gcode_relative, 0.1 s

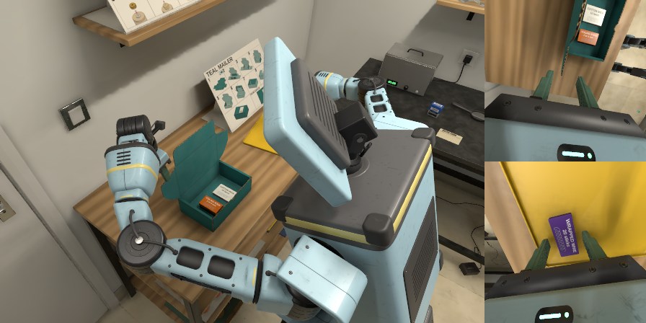R 495 -563 830, -2 0 -100, 97 23 -2, 62. L 593 146 1059, 0 -21 -98, -100 -1 0, 45. Base. Camera 1 549 1802, 40 -57 -72, -81 -58 1

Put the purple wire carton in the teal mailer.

T1 G91 G1 X-0.2 Y0.4 Z-2.7
